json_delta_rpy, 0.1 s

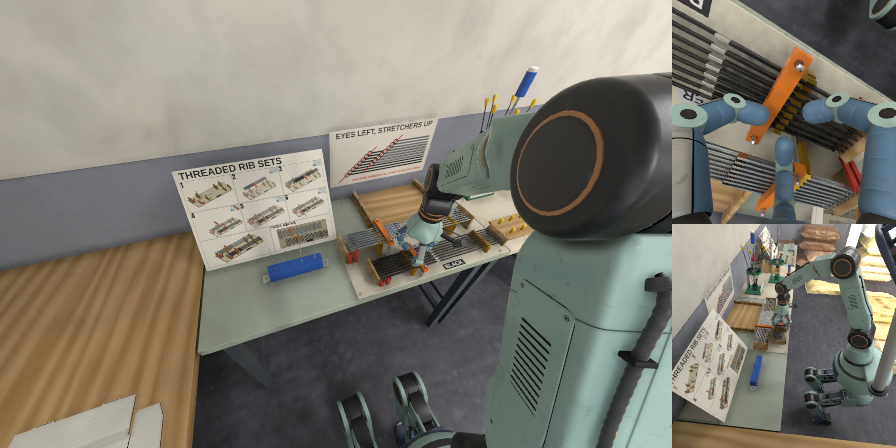R 403 -159 55, 0 4 -100, 0 100 4, 34, tips 0 -24 133, 24 13 133, -21 12 133. Base. Head -18 45. Camera 86 185 586, 67 -22 -71, -31 -95 0

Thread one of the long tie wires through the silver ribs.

{"arm": {"position": {"x": 1.1, "y": 10.5, "z": 10.7}, "rotation": {"roll": 2.8, "pitch": 2.2, "yaw": -2.7}, "grip": 0.22, "index": {"index_x": -1.6, "index_y": -0.1, "index_z": 0.0}}}
